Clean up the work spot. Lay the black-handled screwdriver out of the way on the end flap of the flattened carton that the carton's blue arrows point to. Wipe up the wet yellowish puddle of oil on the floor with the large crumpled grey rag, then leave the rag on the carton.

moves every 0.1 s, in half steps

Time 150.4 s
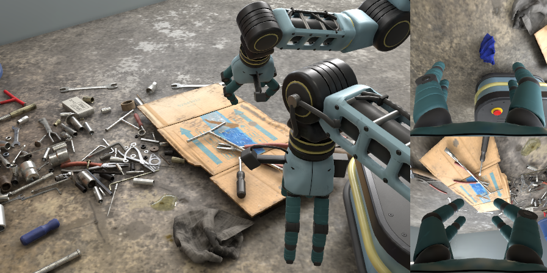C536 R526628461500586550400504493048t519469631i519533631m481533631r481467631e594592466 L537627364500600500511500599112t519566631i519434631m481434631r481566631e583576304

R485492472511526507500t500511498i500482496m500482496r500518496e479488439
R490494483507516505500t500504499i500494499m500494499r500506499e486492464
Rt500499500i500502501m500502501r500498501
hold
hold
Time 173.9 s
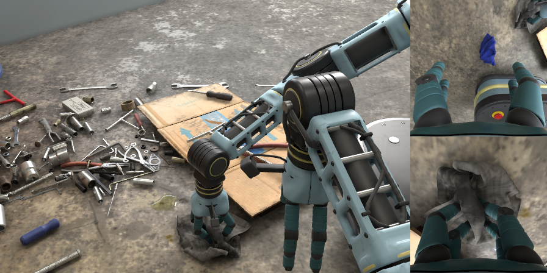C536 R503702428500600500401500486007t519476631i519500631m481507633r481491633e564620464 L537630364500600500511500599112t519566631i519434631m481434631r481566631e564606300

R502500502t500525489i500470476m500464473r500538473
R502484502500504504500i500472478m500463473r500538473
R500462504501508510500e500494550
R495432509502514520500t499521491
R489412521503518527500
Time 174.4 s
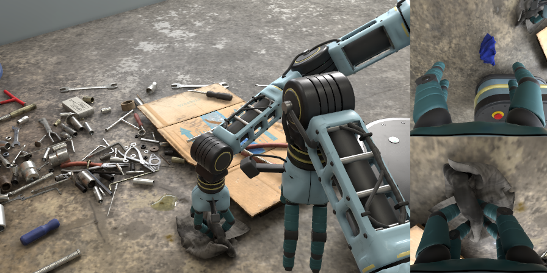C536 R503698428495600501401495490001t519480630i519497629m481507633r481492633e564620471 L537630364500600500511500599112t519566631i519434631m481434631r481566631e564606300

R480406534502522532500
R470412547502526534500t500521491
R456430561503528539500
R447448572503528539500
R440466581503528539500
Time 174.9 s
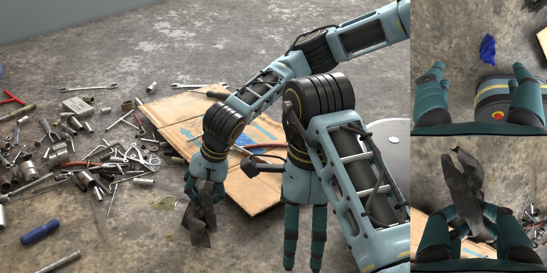C536 R496681438471595506405470507001t519480630i519497629m481507633r481492633e566617487 L537630364500600500511500599112t519566631i519434631m481434631r481566631e564606300

R437478587503528539500
R432496594503528539500
R430510598504526537500e512500520
R437518589504522533500
R451518571503518525500
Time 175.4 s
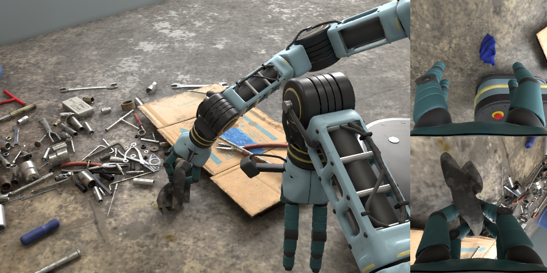C536 R481680457450585516418447523001t518481630i519498629m481507633r481492633e569616492 L537630364500600500511500599112t519566631i519434631m481434631r481566631e564606300

R470512545502510516500
hold
R495502507
hold
hold
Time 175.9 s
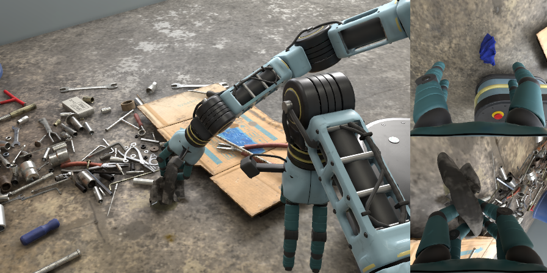C536 R477682463445581519423442526001t518481630i519498629m481507633r481492633e570617493 L537630364500600500511500599112t519566631i519434631m481434631r481566631e564606300

hold
hold
hold
hold
R500524500
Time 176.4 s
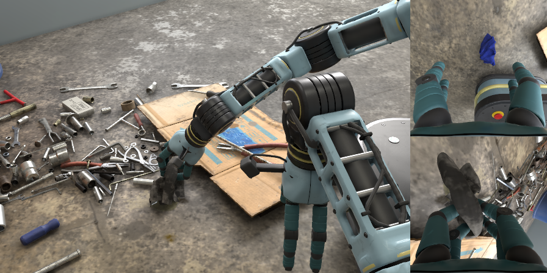C536 R477682463445581519423442526001t518481630i519498629m481507633r481492633e570617493 L537630364500600500511500599112t519566631i519434631m481434631r481566631e564606300

R500552500
R500580500
R502592500
R502586500
R502568500
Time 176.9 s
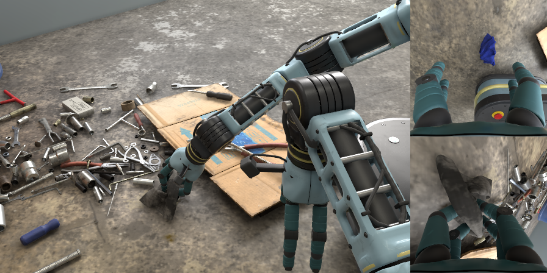C536 R477697463445581519423442527001t518481630i519498629m481507633r481492633e570622485 L537630364500600500511500599112t519566631i519434631m481434631r481566631e564606300

R502540500
R504518502
hold
R503510504
R503510506
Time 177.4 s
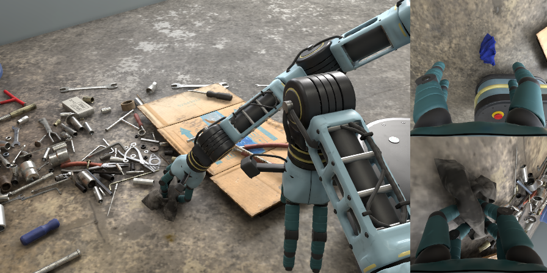C536 R477701463444581518423441527001t518481629i519498630m481507633r481492633e570623483 L537630364500600500511500599112t519566631i519434631m481434631r481566631e564606300

R505510507
R505510507
R505512509
hold
R507512509
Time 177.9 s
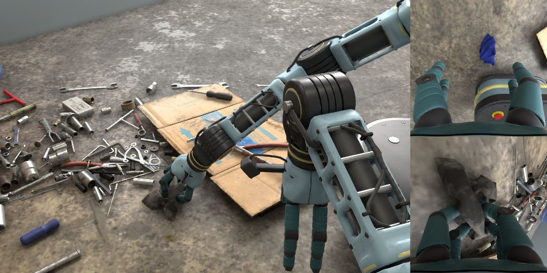C536 R477701463444581518424441527001t518482629i519498630m481507633r481492633e570624483 L537630364500600500511500599112t519566631i519434631m481434631r481566631e564606300

R507512511
hold
R507510511
R507512511
R507512511
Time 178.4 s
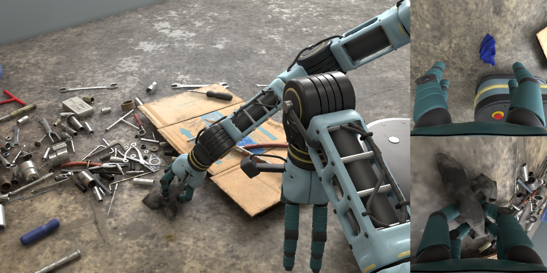C536 R478701464444581518424441527001t519482629i519499630m481507633r481492633e571624484 L537630364500600500511500599112t519566631i519434631m481434631r481566631e564606300

R507512511
R506512513
R506512513
hold
R507512511
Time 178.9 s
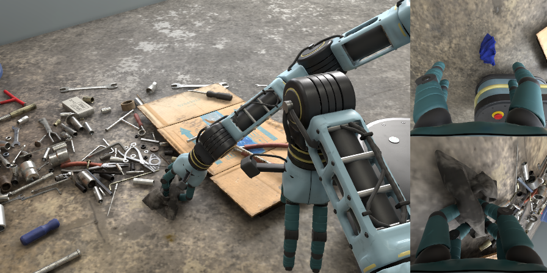C536 R478701464444581517424441527001t519482629i519499630m481507633r481492633e571624485 L537630364500600500511500599112t519566631i519434631m481434631r481566631e564606300

R507512511
R508512513
hold
R506512513
R506512513
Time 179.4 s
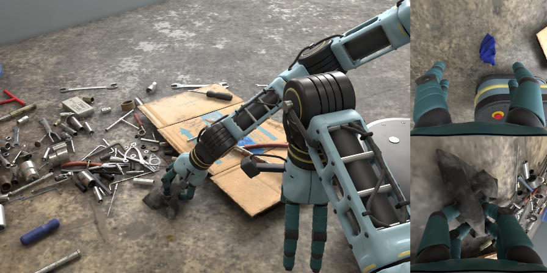C536 R478701465444581517424441527001t519482629i519499630m481507633r481492633e571624486 L537630364500600500511500599112t519566631i519434631m481434631r481566631e564606300

hold
R506514513
R507514511e498498500
R508514513
Ri500470477
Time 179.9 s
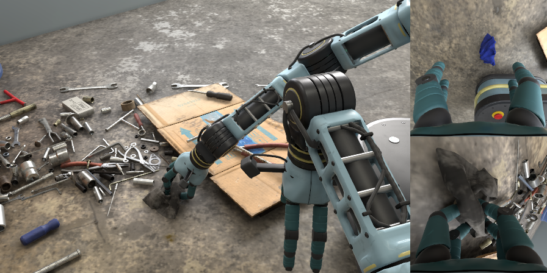C536 R479701466444581517424441527001t519482629i519499630m481507633r481492633e571623487 L537630364500600500511500599112t519566631i519434631m481434631r481566631e564606300

hold
hold
hold
R503478506
R498444502
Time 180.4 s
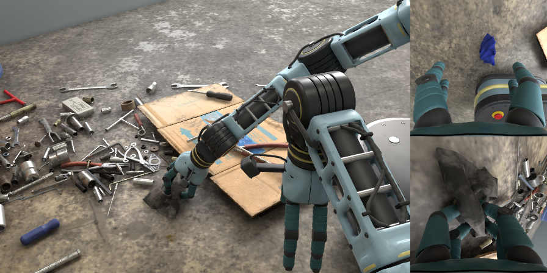C536 R479701467444581518424442527001t519482629i519499630m481507633r481492633e572623488 L537630364500600500511500599112t519566631i519434631m481434631r481566631e564606300

R480420481
R464420461
R461474457502500500500
R464534461
R477570475
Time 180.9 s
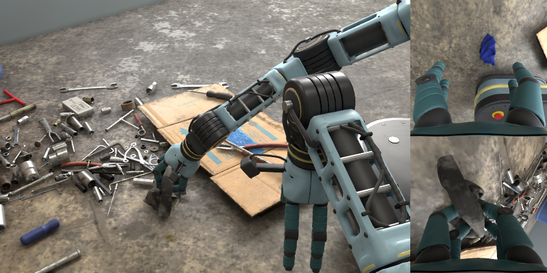C536 R473692461445581519423442526001t518482629i519499630m481507633r481492633e567620483 L537630364500600500511500599112t519566631i519434631m481434631r481566631e564606300

R490572485
R499550494
R502526500
R503510504
R505510505
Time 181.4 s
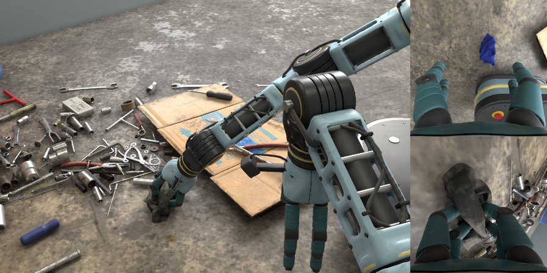C536 R472701459445581519423441526001t518482629i519499630m481507633r481492633e566622473 L537630364500600500511500599112t519566631i519434631m481434631r481566631e564606300

R505510507
R505510507
R507510509
R507510509
R507510509
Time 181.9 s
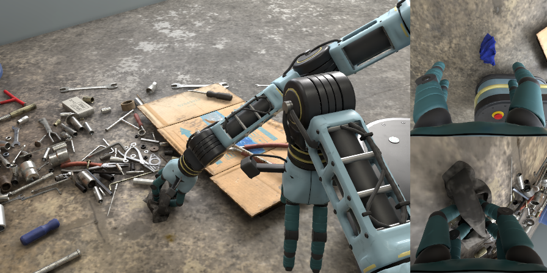C536 R472701459444581519424441527001t519482629i519499630m481507633r481492633e567622474 L537630364500600500511500599112t519566631i519434631m481434631r481566631e564606300

R507510509
R507510511
R507510511
R508510513
hold
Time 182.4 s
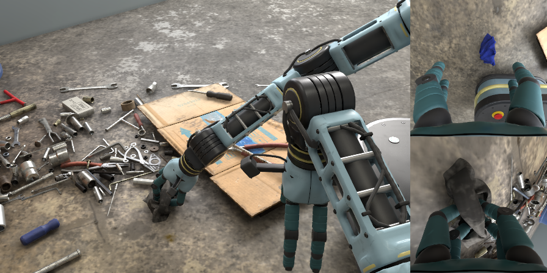C536 R473701460444581518424441527001t519482629i519499630m481507633r481492633e567623475 L537630364500600500511500599112t519566631i519434631m481434631r481566631e564606300

R508510513
R507512511
R507512511
R507512511
R508512513
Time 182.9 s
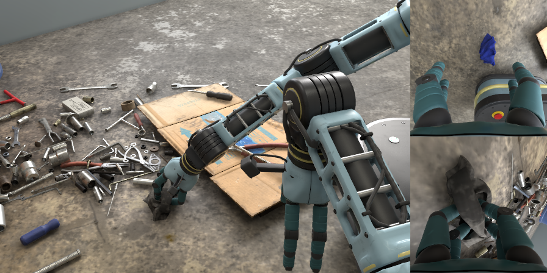C536 R473701461444581518424441527001t519482629i519499630m481507633r481492633e567623476 L537630364500600500511500599112t519566631i519434631m481434631r481566631e564606300

R508512513
R508512513
R508512513
R508512513
R508512513
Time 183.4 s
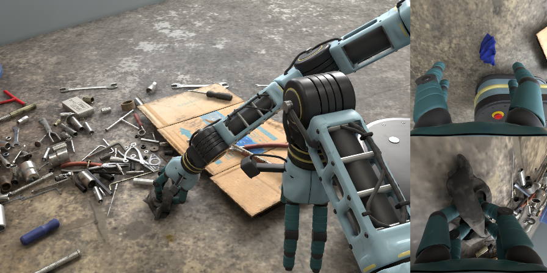C536 R474701462444581518424441527001t519482629i519499630m481507633r481492633e568623478 L537630364500600500511500599112t519566631i519434631m481434631r481566631e564606300

R508512513
R508512513
hold
hold
hold
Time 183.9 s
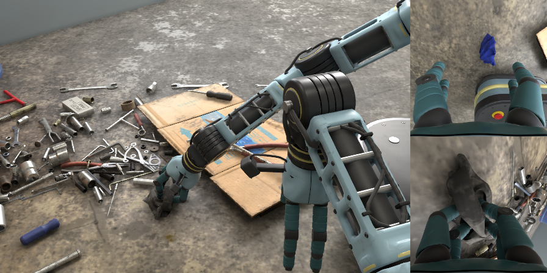C536 R474701463444581518424441527001t519482629i519499630m481507633r481492633e568623479 L537630364500600500511500599112t519566631i519434631m481434631r481566631e564606300

R505508509e496496501
R507480507e499488524
R510448503e502482547
R518422488e507480557
R527424475e508482549 L502498500
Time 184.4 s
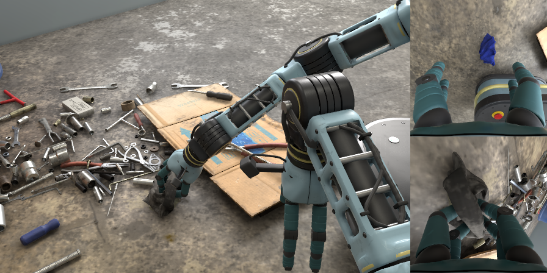C536 R476695463444581519424441527001t518482629i519499630m481507633r481492633e569621485 L537630364500600500511500599112t519566631i519434631m481434631r481566631e564607300

R530476471
R525536475
R518570484
R509570491
R506546499
